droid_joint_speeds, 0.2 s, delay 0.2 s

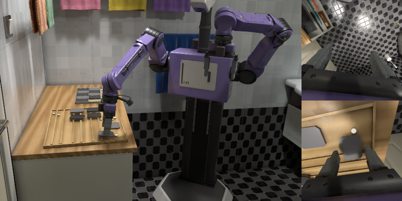R joints 131 -12 -15 77 32 -60 60, 613 -275 49, 8 -11 -99, 80 59 0, 63. L joints 152 28 49 84 0 -117 77, 486 172 317, 0 0 -100, 0 100 0, 94. Torso joints 652. Base. Camera 1651 367 597, -87 -36 -33, -39 92 3

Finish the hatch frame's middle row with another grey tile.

[-0.04, 0.02, 0.01, -0.02, 0.00, 0.01, -0.01, 0.33, 0.00, -0.01, 0.00, -0.01, 0.00, 0.00, 0.00, 0.00, 0.000, 0.000, 0.000, 0.00]
